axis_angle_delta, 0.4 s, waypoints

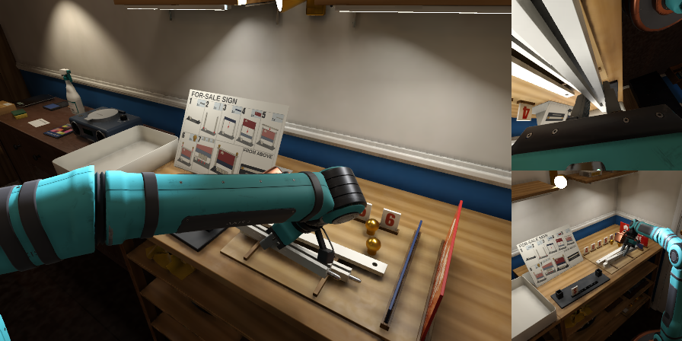R 604 -125 100, -8 61 -79, -100 0 10, 24. Base. Camera 202 -448 600, 64 57 -52, 65 -76 -4

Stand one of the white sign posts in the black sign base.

position: -0.3 8.8 4.8; rotation: -0.05 0.70 -0.71 28.1; gripper: 0.0
base: 0.0 0.0 0.0
